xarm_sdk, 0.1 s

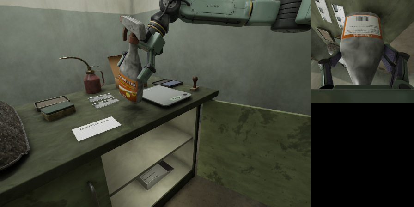R 580 475 722, -29 55 -78, -57 -76 -32, 101. Camera 57 360 824, 92 6 -39, 5 -100 -4
arm.set_servo_cartesian([580.2, 475.2, 722.1, -157.6, 32.5, -24.5])
arm.set_gripper_position(716)

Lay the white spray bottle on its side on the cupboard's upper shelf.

arm.set_servo_cartesian([579.9, 457.3, 730.1, -152.0, 28.2, -15.7])
arm.set_gripper_position(649)
